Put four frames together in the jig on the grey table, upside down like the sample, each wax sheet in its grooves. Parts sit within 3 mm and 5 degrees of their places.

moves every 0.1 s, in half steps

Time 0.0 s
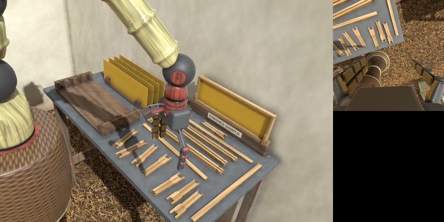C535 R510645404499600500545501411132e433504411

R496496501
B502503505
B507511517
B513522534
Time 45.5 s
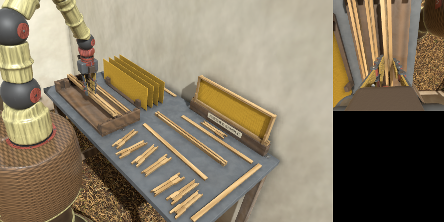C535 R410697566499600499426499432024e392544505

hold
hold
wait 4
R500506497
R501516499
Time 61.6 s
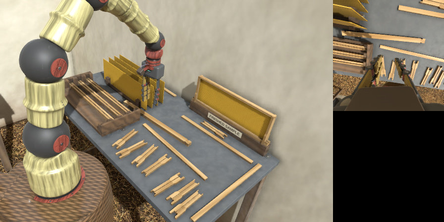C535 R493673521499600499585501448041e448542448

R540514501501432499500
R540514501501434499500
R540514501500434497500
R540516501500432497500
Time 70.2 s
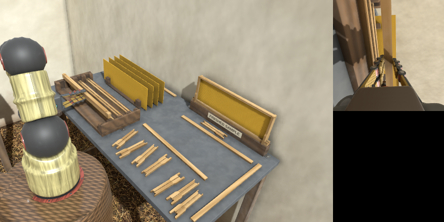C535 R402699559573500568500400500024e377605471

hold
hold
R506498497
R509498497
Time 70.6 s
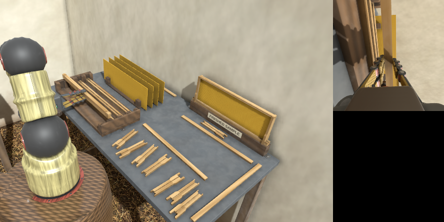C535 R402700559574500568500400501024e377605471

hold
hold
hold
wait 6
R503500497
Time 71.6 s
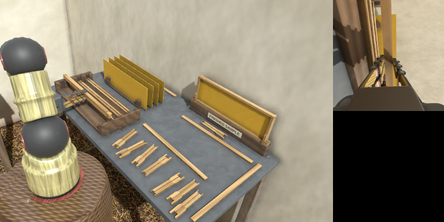C535 R402700559574500568500400501024e377605471

R503504497
R503508497
R503506497
R503504497
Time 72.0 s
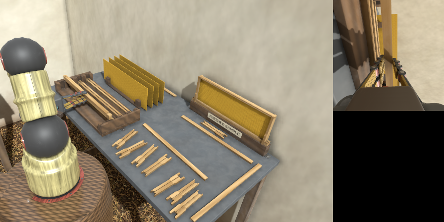C535 R403702559574500568500400501024e377607472

R501500499
R501500499
R501502499
R501502499
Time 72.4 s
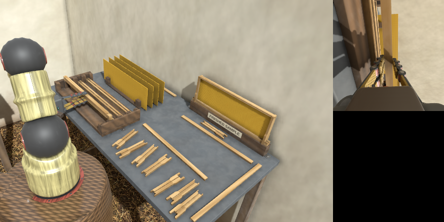C535 R403703559574500568500400501024e377608472

R501496499500500500500
hold
hold
R501496496
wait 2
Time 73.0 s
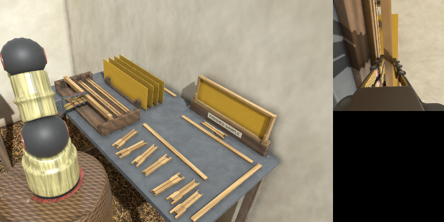C535 R403703559574500568500400501024e377608472

R503496497500500500517
hold
hold
hold
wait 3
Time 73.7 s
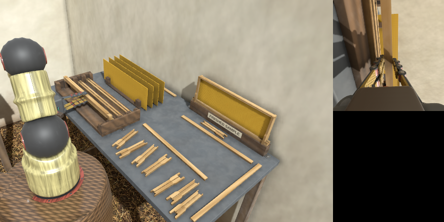C535 R403703559574500568500400501028e377608472

hold
hold
hold
hold
hold
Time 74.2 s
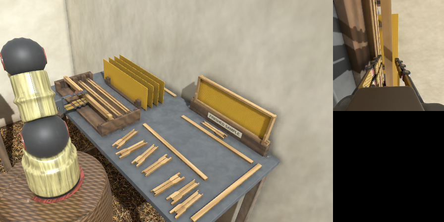C535 R403703559574500568499400501041e377608472

R483496483
R467496466499500501500
R460492458496500507500
R465486464488500514500
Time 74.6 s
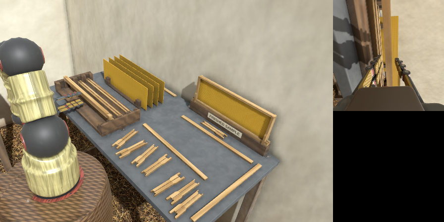C535 R396702553573504568503400504041e373606468

R483478483477500525500
R503470497468502534500
R510464504464502541500
R508466503461502543500
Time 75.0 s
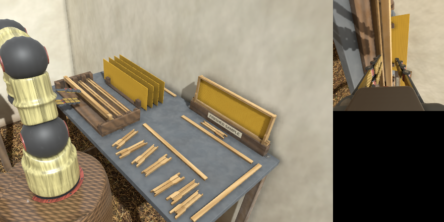C535 R395697552568538562527407526041e379586461

R506464503461500543500
R507466504463500542495
R510470507463502542500
R514476512461502540500
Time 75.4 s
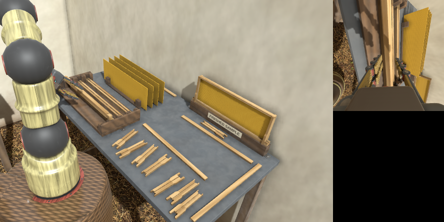C535 R397691553551572546553431549039e392565457

R520482517461500540500
R524486519461500543500
R527488519461502543500
R525488520463502542500
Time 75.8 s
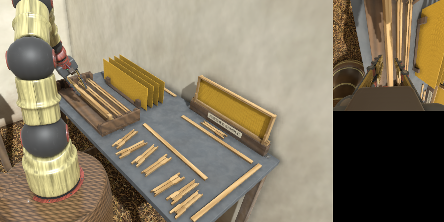C535 R401688558525594522570466563036e403556462

R522490517464500538500
R520492514467500535500
R515492510476500529500
R511494506483500520500
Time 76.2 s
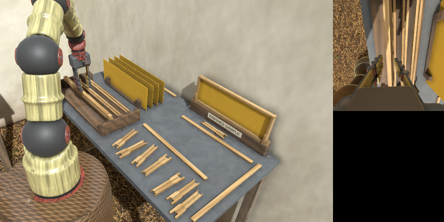C535 R405687562502600502574497567036e412557472

hold
R501496496497500503500
hold
R503498497
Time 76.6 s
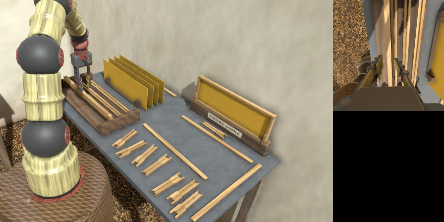C535 R405687562500600499574501567036e414558474

hold
hold
hold
R503498497
hold
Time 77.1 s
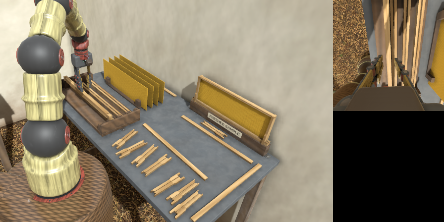C535 R405687562500600499574501567036e414558474

hold
hold
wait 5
R501514496
R501534496
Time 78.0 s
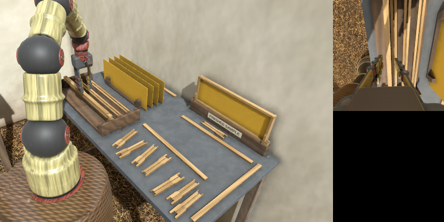C535 R405690561500600499574501567036e414559475

R503544497
R503540500
R501534496
R501524496
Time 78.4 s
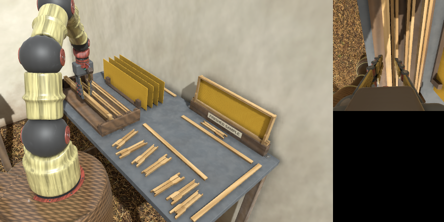C535 R405699562500600499574501567036e413563479

R501512496
hold
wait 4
R500496497
R500494497
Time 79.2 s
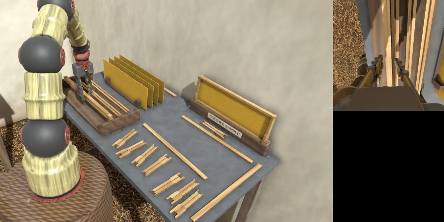C535 R405700561500600499574501567036e413564479

hold
hold
hold
R501498499500498500472
hold
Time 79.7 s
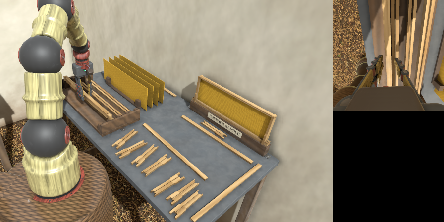C535 R405700562500600499574501568036e413564479

hold
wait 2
R501496496
hold
hold
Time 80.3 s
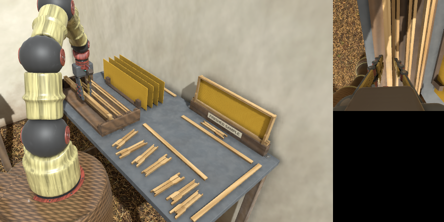C535 R405700561500600499574501568030e413564479

hold
hold
hold
hold
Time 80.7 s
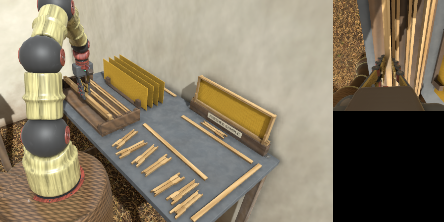C535 R405700561500600499574501568017e413564479

hold
hold
hold
hold
R501472499501500499500
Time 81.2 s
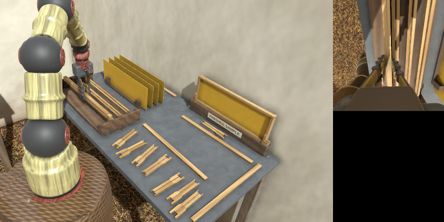C535 R405700561500600499574501568017e413564479

R503452497504500496500
R501452496514500486500
R500470492524502473500
R496484493533502462500
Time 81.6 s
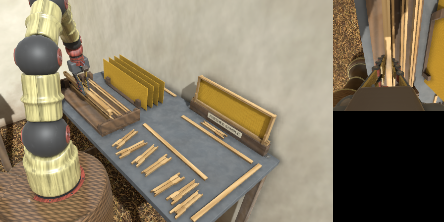C535 R405692561514598512573482566017e410558472

R496490496536500459500
R494494497536498459500
R497496497536500459500
R497496494539500460500
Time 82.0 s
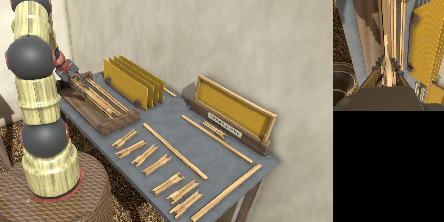C535 R404691560542584536561445557017e401559464

R496496496539500460500
R497498497539500460500
R499504499537500458500
R499508499537498458500
